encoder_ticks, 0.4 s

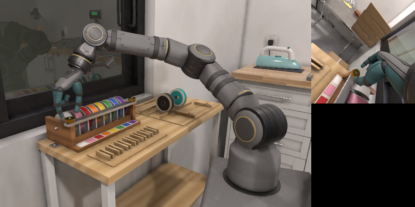R joints -138 -59 -89 73 -38 70 -38, 544 121 95, 0 0 -100, 36 93 0, 20, tips 13 16 104, 13 62 106, 5 37 62. Torso joints 425. Base. Camera 127 659 322, 29 -91 -30, -95 -31 2
479,1381,1030,2873,1617,2841,1616,20,13,16,104,13,62,106,5,37,62,425,0,0,2048

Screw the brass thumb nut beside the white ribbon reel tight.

402,1318,1037,2756,1624,2969,1429,21,13,16,104,13,62,106,5,37,62,425,0,0,2048
